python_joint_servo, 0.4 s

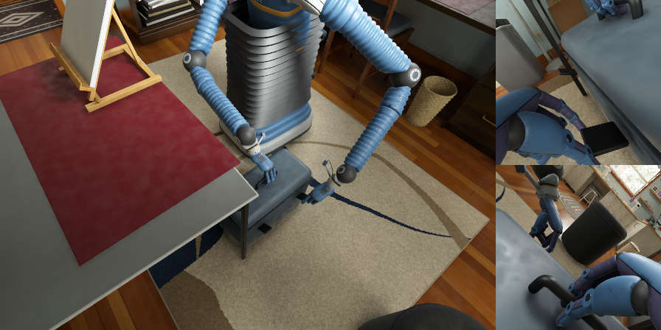R joints 56 -10 -93 75 51 -35 -10, 416 491 356, -1 21 -98, -7 97 21, 5, tips 14 26 146, 23 47 142, 6 45 142, -11 50 138. L joints -37 40 19 95 101 -24 -45, 276 650 244, 11 -27 -96, -99 -9 -9, 26, tips 9 -13 144, 16 -70 142, 6 -38 67, -9 -36 58. Torso joints 166. Camera 937 992 1462, -36 -45 -81, -80 60 3
right.servo_j([0.982, -0.168, -1.619, 1.306, 0.888, -0.611, -0.181])
right.gripper.move(0.005)
right.move_thumb(0.014, 0.026, 0.146)
right.move_index(0.023, 0.047, 0.142)
right.move_middle(0.006, 0.045, 0.142)
right.move_ring(-0.011, 0.050, 0.138)
left.servo_j([-0.638, 0.701, 0.336, 1.658, 1.766, -0.414, -0.790])
left.gripper.move(0.026)
left.move_thumb(0.009, -0.013, 0.144)
left.move_index(0.016, -0.070, 0.142)
left.move_middle(0.006, -0.038, 0.067)
left.move_ring(-0.009, -0.036, 0.058)
torso.move(0.166)

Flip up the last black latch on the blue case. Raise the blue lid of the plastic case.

right.servo_j([0.981, -0.172, -1.618, 1.303, 0.881, -0.613, -0.176])
right.gripper.move(0.000)
right.move_thumb(0.016, 0.051, 0.144)
right.move_index(0.019, 0.032, 0.134)
right.move_middle(0.006, 0.042, 0.141)
right.move_ring(-0.010, 0.042, 0.134)
left.servo_j([-0.635, 0.701, 0.326, 1.658, 1.758, -0.404, -0.780])
left.gripper.move(0.028)
left.move_thumb(0.009, -0.012, 0.144)
left.move_index(0.016, -0.071, 0.142)
left.move_middle(0.006, -0.038, 0.066)
left.move_ring(-0.009, -0.035, 0.058)
